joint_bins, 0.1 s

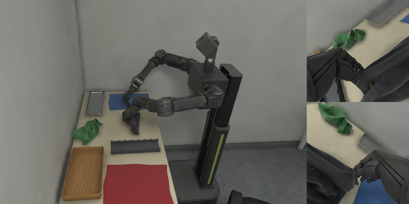R joints 91 55 -116 102 55 -43 73, 548 -237 97, -9 14 -99, 99 -5 -10, 0, tips 13 41 104, 19 47 107, 3 42 105, -11 38 102, -23 40 92. L joints 88 16 -113 89 54 -53 92, 556 -23 96, -11 -15 -98, -99 5 10, 0, tips 13 -34 105, 19 -44 106, 3 -41 105, -10 -38 102, -23 -40 92. Torso joints 737. Base. Camera 636 1297 1069, -16 -84 -52, -99 14 7

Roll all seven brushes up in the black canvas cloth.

131 130 129 131 133 125 125 1 128 130 126 127 126 127 128 128 127 128 128 128 128 128 128 130 130 129 133 128 126 130 2 128 128 128 128 128 128 128 128 128 128 128 128 128 128 128 128 128 128 128
